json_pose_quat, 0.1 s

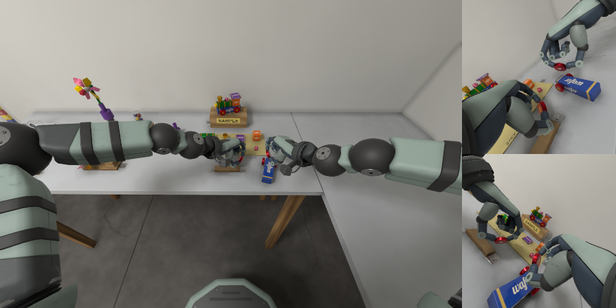R 502 -121 71, 23 38 -89, 92 20 33, 12, tips 14 23 90, 14 58 91, 5 38 54, -8 35 48. L 508 -35 45, -4 -43 -90, -84 50 -21, 13, tips 14 -21 91, 14 -55 92, 6 -37 53, -9 -36 48. Base. Head 0 47. Camera 134 -1 473, 68 0 -73, 0 -100 0
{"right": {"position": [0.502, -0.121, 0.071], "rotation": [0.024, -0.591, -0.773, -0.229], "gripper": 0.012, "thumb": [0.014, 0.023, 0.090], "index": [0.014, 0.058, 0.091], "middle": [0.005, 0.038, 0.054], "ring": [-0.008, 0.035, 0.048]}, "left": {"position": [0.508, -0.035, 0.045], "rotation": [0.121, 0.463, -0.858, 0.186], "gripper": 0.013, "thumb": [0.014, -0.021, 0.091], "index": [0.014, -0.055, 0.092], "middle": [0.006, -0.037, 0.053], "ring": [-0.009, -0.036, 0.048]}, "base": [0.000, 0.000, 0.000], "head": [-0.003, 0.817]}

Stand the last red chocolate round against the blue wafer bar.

{"right": {"position": [0.490, -0.130, 0.069], "rotation": [0.069, -0.627, -0.729, -0.267], "gripper": 0.000, "thumb": [0.015, 0.027, 0.089], "index": [0.014, 0.055, 0.090]}, "left": {"position": [0.497, -0.051, 0.043], "rotation": [0.182, 0.485, -0.826, 0.221], "gripper": 0.000, "thumb": [0.014, -0.023, 0.089], "index": [0.015, -0.049, 0.090]}}
